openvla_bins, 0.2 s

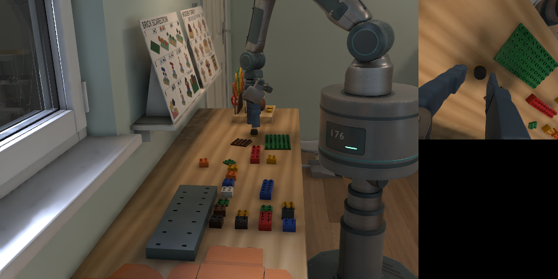R 183 -61 1811, 7 98 20, 21 18 -96, 44. Base. Camera 569, -4 -95 -31

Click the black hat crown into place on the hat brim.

128 132 129 128 128 128 124 128 128 128
